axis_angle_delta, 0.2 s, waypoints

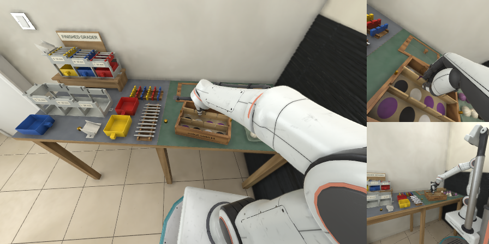R 552 157 70, 9 -2 -100, 99 -8 9, 0, tips 22 57 176, 34 76 178, 10 76 178, -15 61 79, -32 60 72. Base. Camera 16 169 614, 63 10 -77, 16 -99 0

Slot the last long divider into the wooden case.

position: -0.1 0.1 -1.6; rotation: 0.43 -0.78 0.46 0.2; thumb: 0.2 1.4 -0.5; index: -0.2 -0.7 -0.2; middle: 0.0 -0.6 -0.2; ring: 0.0 0.0 0.0; little: 0.1 0.0 0.0
base: 0.0 0.0 0.0
